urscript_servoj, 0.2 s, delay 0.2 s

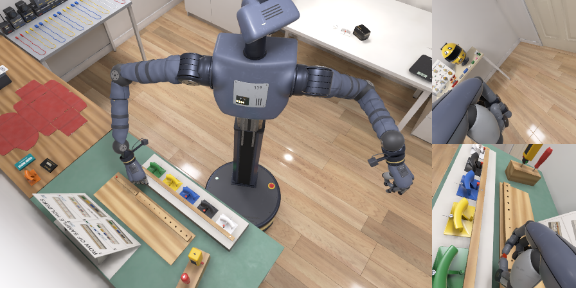R joints -27 74 -21 87 124 -27 -75, 293 -466 106, -14 2 -99, 79 60 -10, 0, tips 18 35 106, 19 56 108, 6 43 69, -10 41 61, -22 40 55. L joints -44 42 53 125 40 -75 35, 301 565 343, 0 0 -100, -75 -67 0, 0, tips 21 -44 80, 18 -47 124, 6 -44 74, -10 -40 66, -22 -38 60. Torso joints 940. Base. Camera 897 37 1444, -53 -12 -84, -17 98 -3
servoj([-0.4695, 1.2832, -0.3661, 1.5102, 2.1640, -0.4665, -1.3161]) # right
rq_move(255) # right
set_thumb([0.018, 0.035, 0.106]) # right
set_index([0.019, 0.056, 0.108]) # right
set_middle([0.006, 0.043, 0.069]) # right
set_ring([-0.010, 0.041, 0.061]) # right
set_little([-0.022, 0.040, 0.055]) # right
servoj([-0.7711, 0.7315, 0.9189, 2.1789, 0.7002, -1.3077, 0.6190]) # left
rq_move(255) # left
set_thumb([0.021, -0.044, 0.080]) # left
set_index([0.018, -0.047, 0.124]) # left
set_middle([0.006, -0.044, 0.074]) # left
set_ring([-0.010, -0.040, 0.066]) # left
set_little([-0.022, -0.038, 0.060]) # left
set_torso([0.940])
set_base([0.000, 0.000, 0.0000])

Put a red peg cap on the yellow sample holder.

servoj([-0.0951, 1.2517, -0.7735, 1.7520, 1.3813, -0.5104, -0.8049]) # right
set_thumb([0.018, 0.036, 0.105]) # right
set_index([0.019, 0.054, 0.107]) # right
set_ring([-0.010, 0.042, 0.061]) # right
set_little([-0.021, 0.039, 0.056]) # right
servoj([-0.7722, 0.7293, 0.9193, 2.1808, 0.6995, -1.3070, 0.6188]) # left
set_thumb([0.022, -0.044, 0.080]) # left
set_index([0.017, -0.049, 0.125]) # left
set_middle([0.006, -0.043, 0.074]) # left
set_ring([-0.010, -0.040, 0.067]) # left
set_little([-0.023, -0.039, 0.060]) # left
set_base([0.000, 0.000, -0.0001])
